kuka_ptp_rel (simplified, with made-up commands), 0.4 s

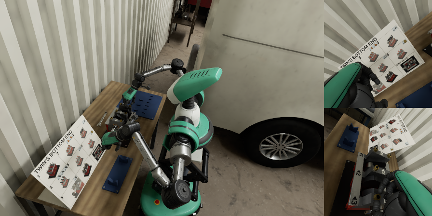R joints 125 61 -112 118 110 -50 -16, 450 -120 181, 1 -2 -100, 40 92 -2, 7, tips 18 31 106, 18 64 108, 6 43 74, -10 41 65, -22 40 58. L joints 106 101 -67 134 90 -82 33, 381 339 282, 0 1 -100, -100 1 0, 22, tips 15 -21 124, 15 -72 125, 6 -43 74, -10 -40 66, -21 -39 60. Torso joints 229. Base. Camera 96 935 1112, 9 -77 -63, -96 -23 14

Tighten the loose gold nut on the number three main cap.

R: PTP_REL {A1 -11.83, A2 -12.32, A3 10.45, A4 -20.28, A5 20.10, A6 -25.58, A7 -52.71}
R: GRIP(7.7)
R: SET_little({little_x 0.9, little_y -1.1, little_z 0.5})
L: PTP_REL {A1 -0.23, A2 0.05, A3 -0.28, A4 0.09, A5 -0.25, A6 0.30, A7 0.04}
SET_torso({t1 1.7})
